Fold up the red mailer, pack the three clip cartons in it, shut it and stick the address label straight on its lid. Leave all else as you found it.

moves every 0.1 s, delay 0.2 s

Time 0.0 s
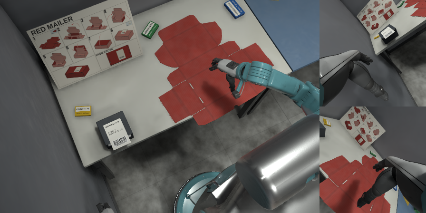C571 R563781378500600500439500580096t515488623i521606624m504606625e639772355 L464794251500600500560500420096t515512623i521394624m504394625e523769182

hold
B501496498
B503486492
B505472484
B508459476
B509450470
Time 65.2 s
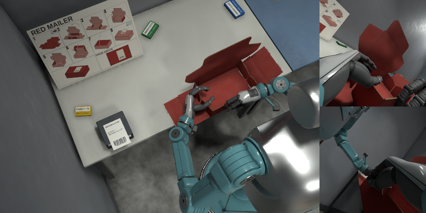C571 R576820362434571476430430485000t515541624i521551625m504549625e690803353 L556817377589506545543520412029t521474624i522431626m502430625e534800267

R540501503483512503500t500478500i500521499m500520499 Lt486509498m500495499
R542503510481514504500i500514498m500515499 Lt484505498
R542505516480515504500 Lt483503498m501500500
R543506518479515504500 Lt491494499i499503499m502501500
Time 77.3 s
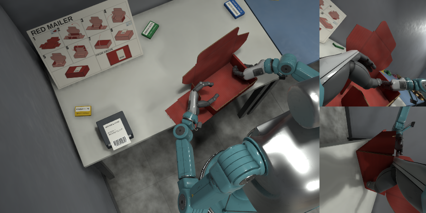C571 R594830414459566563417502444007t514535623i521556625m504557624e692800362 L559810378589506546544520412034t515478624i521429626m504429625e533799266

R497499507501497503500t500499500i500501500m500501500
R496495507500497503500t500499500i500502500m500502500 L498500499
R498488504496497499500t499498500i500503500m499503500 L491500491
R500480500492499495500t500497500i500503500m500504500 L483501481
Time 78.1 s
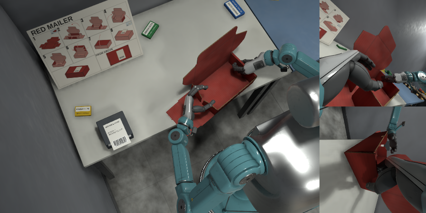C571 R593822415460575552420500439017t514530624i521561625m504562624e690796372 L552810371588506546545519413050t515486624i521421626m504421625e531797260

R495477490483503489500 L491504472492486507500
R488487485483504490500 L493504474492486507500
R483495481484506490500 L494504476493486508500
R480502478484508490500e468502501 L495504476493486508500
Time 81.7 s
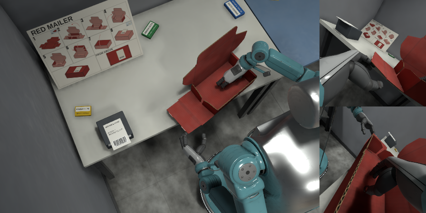C571 R580832396495600505411498454037t515520624i521572626m504572625e665796378 L542832338529526592595502470050t515486624i521421626m504421625e582783236

Ri500500499 L499482509505514511500
L498486511505513512500i501499499
L497489513505513513500e479509505
L497491514505513513500i501499500e481511509
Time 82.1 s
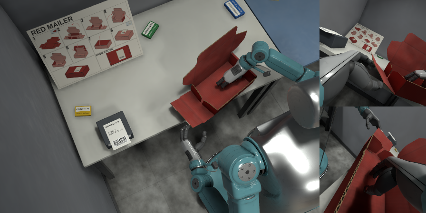C571 R580832396495600506411499454037t515521625i521572625m504572625e665797378 L542823340542526587586518452050t515486624i521421626m504421625e571782232

Ri500500501 L497491514505513512500e479511510
Rt499506499 L497492514506513512500e475511510
L497493515506513513500i501499500
L498494516506512513500
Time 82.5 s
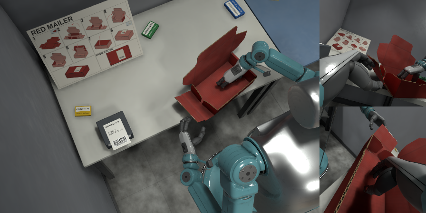C571 R580832396496600506411499454036t515521625i521572625m504572625e665796378 L542818345553529580570537439050t515486624i521421625m504421625e562786235

R501510500 L498494517507511513500i500498500
L498496517508510513500
L498496518508510513500
L498497518508511513500i500498501
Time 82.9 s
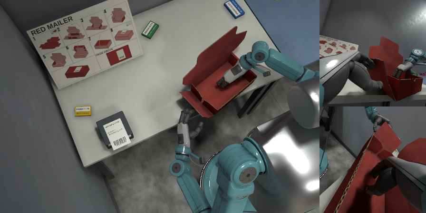C571 R580832396495600505411498454036t515521624i521572626m504572625e665796378 L541816351561532572550555433050t515486624i522421625m504421625e551791241

L498497518508511513500
Ri500500499 L499498518508510513500
L500499519508510513500
L501499519509510513500e480506526
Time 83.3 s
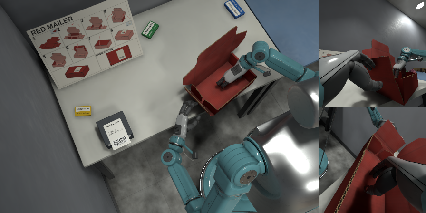C571 R580832396495600505411498454036t515521624i521572626m504572625e665796378 L541814358565536567528571435051t515486624i521420626m504421625e544796251

L501499519509510513500
Ri500500501 L501500519509510513500
L501501520509510513500
L502501520509510513500i500500499
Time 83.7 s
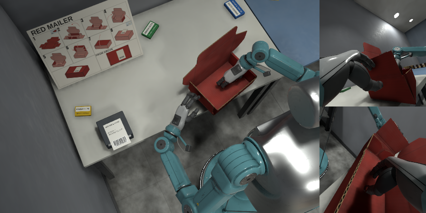C571 R580832396496600506411499454036t515522624i521572625m504572625e665796378 L542813365568540562504583444051t515486624i521420626m504421625e536799262

L503502520509510512500
L505503521508508512500i499500499
L507504521507507511500i499500500
Rt499505500 L506504518506506510500
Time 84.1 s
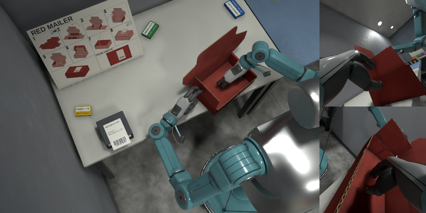C571 R580832396495600505411498454036t515521624i521572626m504572625e665796378 L543814373569544558480588457051t515486624i521420625m504421625e530800275

L504504515504504508500
L503503509502502504500m500499501
Lm500498501
hold
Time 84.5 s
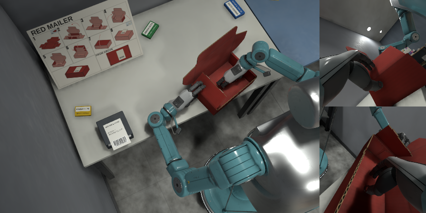C571 R580832396495600505411498454036t515521624i521572626m504572625e665796378 L545815380567548557464588468050t515486624i521420625m504422624e528801285

Ri501501500 L500502502499500500500
Ri501501499 Lm500497501
Lm500497502
L501501501499499501500t500497500i501502500m500501501
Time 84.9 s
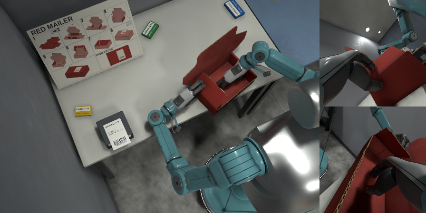C571 R580832396495600505411498454036t515521625i521572626m504572625e665796378 L545815381567548557463588470050t515486624i521420625m504422625e528801286

Ri499500500 L503502503498495506500t500495500i501508500m500504500
Ri499500501 L505503504497491511500i500510500m500505500
Rt499505499 L505504505497488514500t500499500i500505500m500505500
L505504505498488516500t500501500i500505500m500505500e500498478
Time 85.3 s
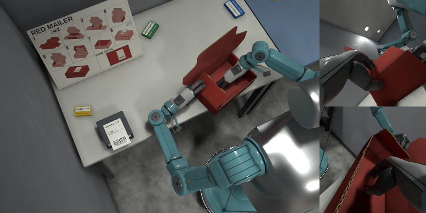C571 R580832396496600506411499454036t515521625i522573625m504572625e665796378 L546815381564551558461586468047t515484624i521423625m504421625e528801284

L505504505498488516500t499501500i500502500m500502500
L505505504498489516500t500494499i499504499
L505505503498490517500t500492499
L505506502498491517500i500504499m500501499
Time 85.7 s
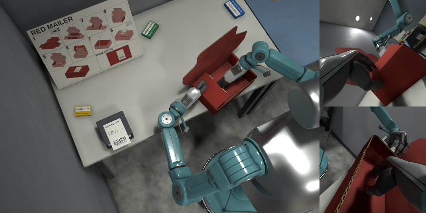C571 R580832396495600505411498454037t515521624i521573626m504572625e665796378 L547817382541564565449575458043t516485624i522427626m504428625e528800275

Ri501499500 L505506503497492517500t500494500
L505507503496494517500
Rt500506500 L505508504493497517500e502502505
L504510504489499516500e507506512
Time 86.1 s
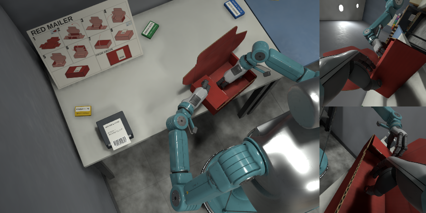C571 R580832396495600505411498454037t515521624i521573626m504572625e665796378 L548819383514574566438559448038t515481623i521428625m504428625e526797270

L503512504487499515500
L502514502487499514500t502496500
L500514501486500514500
Ri499500499 L498514500486500514500t503497500i500502500
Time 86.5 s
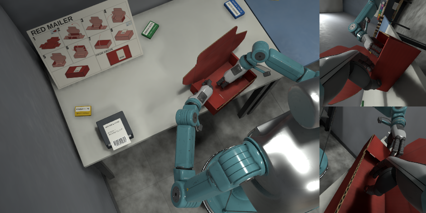C571 R580832396495600505411498454036t515521624i522572626m504572625e665796378 L548822384493582556428535440036t514480624i521430624m504428624e527799274

L497512499487500514500t502496499i500504500m500502500
L498509498490500512500t500496499
L498505499494499507500i500504500
Ri500500501 Lt499496500i500505500m500502500
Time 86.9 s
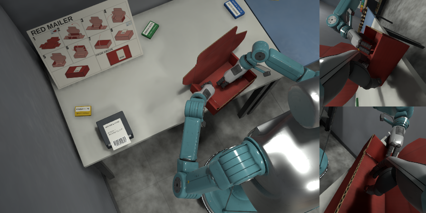C571 R580832396495600505411498454035t515522624i521572625m504572625e665796378 L547827383476588541423508436033t516477624i521430625m504429624e529801282

L499501500499500500500t500496500i500505499m500503500
Lt500495500i500506499m500503500
Lt499502501i500499500m500500501
L498501499501501498500t499504501m500503501
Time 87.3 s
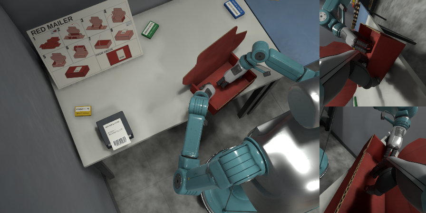C571 R580832396495600506411498454036t515522624i521572626m504572625e665796378 L547828382470588536423500436024t516472623i521433625m504432624e529801284

Rt500505500 L497501498502502497500
L496501498503502496500i500499500m500505500
Ri501500500 L496501498503502496500t501486497i500509498m500504498
Rt500504500 L496501498505503494500t503470490i499519494m500510495
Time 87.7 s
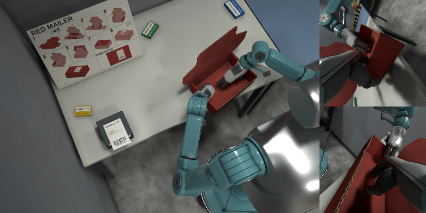C571 R580832396495600505411498454036t515522624i521572626m504572625e665796378 L547828382472588538423503437027t515474624i521431625m504433626e528800282

L495500498506504491500t505461482i499527490m500514493e492495486
L495499498507505489500t504467484
Ri499500500 L496499498507505490500i500526490m500514494
L497498499508505490500t504470485i500524490m501514495
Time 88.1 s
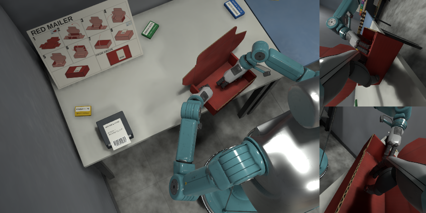C571 R580832396495600505411498454035t515523625i522572626m504572625e665796378 L546828381482588544421514441016t515465622i520433625m504435625e525799278

Rt499503500 L499497500508505489500t504472486i499518493
L498497500508505489500t504471485m501510496
Rt499502500 L498498499507504489500i499519492m500511496
Rt499502499 L498497500505503493500
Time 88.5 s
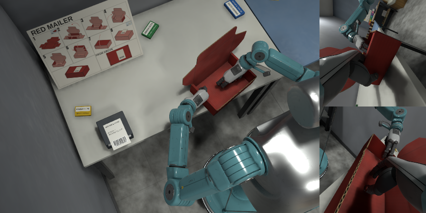C571 R580832396495600505411498454035t515522625i521572626m504572625e665796378 L545828380500584555420533450004t516460621i519442623m505441623e520795273

hold
Rt499500500 Lt505468483
Rt499500500i501500500 L500498500
Rt499499501 L500498500502501499500t504471485i504517493m501508495
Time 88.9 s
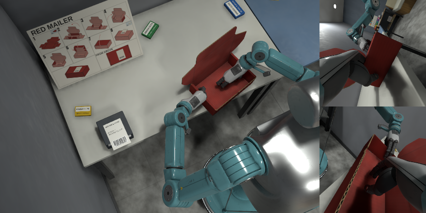C571 R580832396495600505411498454034t515523624i521572625m504572625e665796378 L544828380506581558421540453005t515462622i516442623m504442624e519794273

L502500500503498507500t503477490i504513496m500506497
L505501499505494516500t502484494i503508498m500504498e515506489
Rt499498501i500501500 L507503499506492522500t499490497i500504499m500502499e529513487
L508504500506491524500t499493498i500502500e540517489
